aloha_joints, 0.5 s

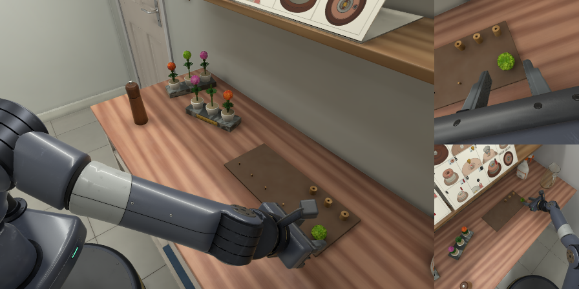R joints -2 49 61 51 38 109, 753 130 59, 59 49 -64, 64 -77 1, 50. Torso joints 274. Base. Camera 653 -194 568, -17 73 -66, 98 19 -4
[-0.036, 0.854, 1.067, 0.884, 0.655, 1.910, 0.46, 0.274, 0.000, 0.000, 0.000]

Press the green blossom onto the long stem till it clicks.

[-0.066, 0.940, 0.979, 0.866, 0.635, 1.945, 0.42, 0.274, 0.000, 0.000, 0.000]
